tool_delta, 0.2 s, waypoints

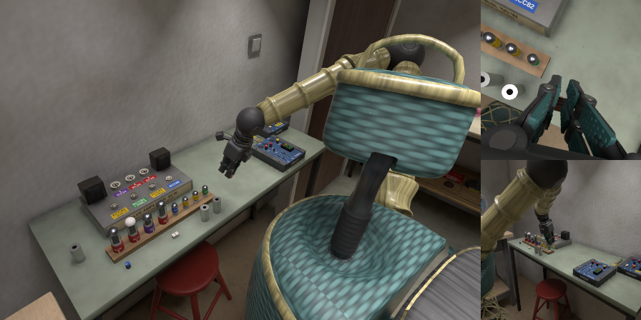R -17 616 792, -29 94 19, 57 1 82, 11. Base. Camera 741, 3 59 81, 100 -5 0

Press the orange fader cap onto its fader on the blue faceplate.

R487602503497500506489 B500500500
